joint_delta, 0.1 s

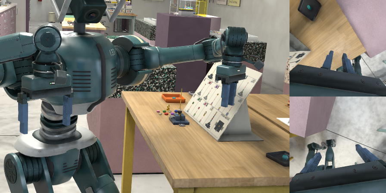R joints 116 78 -89 132 -68 106 -123, 297 -301 1054, 0 -1 -100, 0 -100 1, 110. L joints 105 62 -85 107 -78 105 -130, 420 298 1055, 0 0 -100, 7 -100 0, 29. Torso joints 363. Base. Camera 1172 -885 1383, -67 71 -23, 72 70 6

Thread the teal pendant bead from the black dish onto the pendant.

L497503498495495497508500 B500500500
